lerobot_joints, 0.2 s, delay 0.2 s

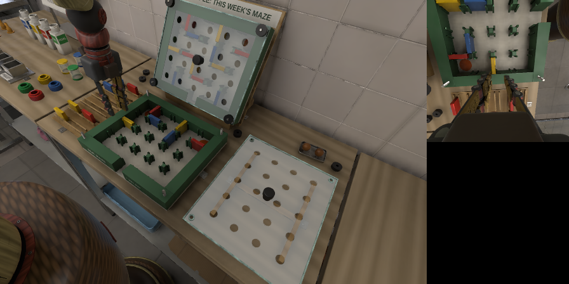R joints -37 17 37 96 2 33 117, 436 307 963, -5 -1 -100, -99 -13 5, 32. Torso joints 332. Base. Camera 220 -294 1453, 51 41 -76, 67 -74 5
{"j1.pos": -36.6, "j2.pos": 16.5, "j3.pos": 37.1, "j4.pos": 95.6, "j5.pos": 1.9, "j6.pos": 33.0, "j7.pos": 117.4, "grip.pos": 24, "t1.pos": 331.6, "forward.pos": 0.0, "left.pos": 0.0, "turn_left.pos": 0.0}

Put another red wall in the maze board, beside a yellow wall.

{"j1.pos": -46.3, "j2.pos": 17.3, "j3.pos": 36.4, "j4.pos": 94.1, "j5.pos": 1.1, "j6.pos": 32.8, "j7.pos": 127.8, "grip.pos": 24, "t1.pos": 331.6, "forward.pos": 0.0, "left.pos": -0.1, "turn_left.pos": 0.0}
